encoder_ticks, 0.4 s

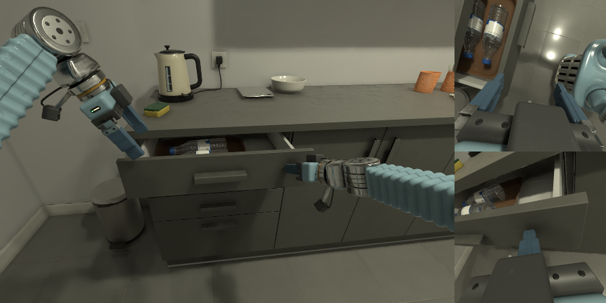R joints 48 -1 38 113 60 22 -77, 581 -268 56, 83 35 -43, 27 -94 -22, 0. L joints 1 24 38 44 -17 105 -59, 509 142 216, 15 -41 -90, -99 -11 -12, 94. Torso joints 251. Camera 62 -11 421, 87 -10 -49, -11 -99 0
2599,2037,2484,3330,2726,2301,1174,0,2054,2326,2483,2549,1857,3248,1379,94,251

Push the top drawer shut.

2607,2221,2561,3216,2873,2233,939,0,2053,2327,2483,2547,1857,3250,1379,94,251
